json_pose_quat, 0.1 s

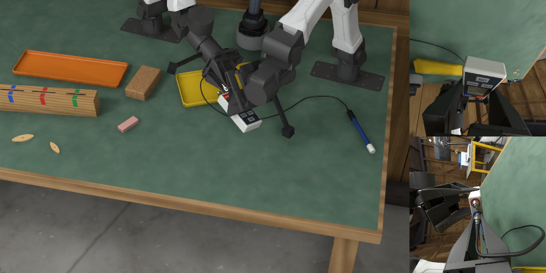R 358 59 129, 50 83 -25, 16 -37 -91, 14. L 407 111 116, -14 -70 -70, 86 -44 26, 55. Camera 1505 527 1250, -63 -29 -72, -39 92 -4
{"right": {"position": [0.358, 0.059, 0.129], "rotation": [0.554, -0.787, 0.083, -0.260], "gripper": 0.014}, "left": {"position": [0.407, 0.111, 0.116], "rotation": [0.299, 0.810, 0.438, -0.251], "gripper": 0.055}}

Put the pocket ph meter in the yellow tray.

{"right": {"rotation": [0.548, -0.789, 0.063, -0.273], "gripper": 0.004}, "left": {"gripper": 0.044}}
